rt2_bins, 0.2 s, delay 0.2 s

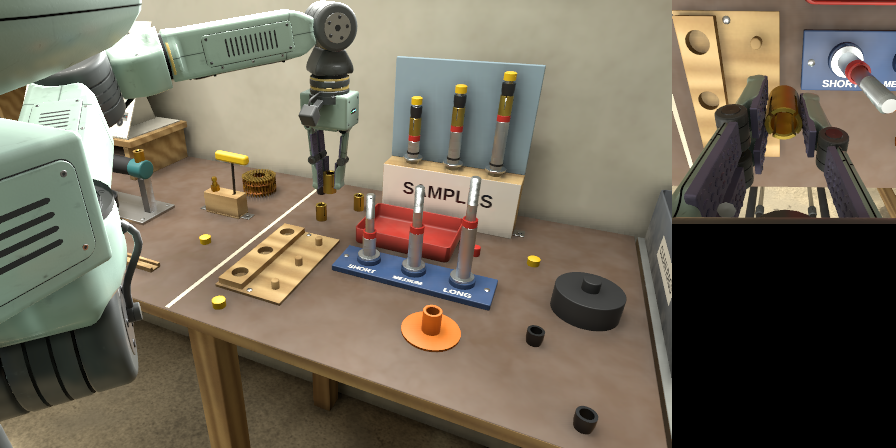R 755 24 922, 0 1 -100, 1 -100 -1, 22. Base. Camera 66 -329 1236, 79 39 -47, 44 -90 -1

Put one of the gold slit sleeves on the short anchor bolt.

0 128 108 132 128 128 128 252 128 128 128
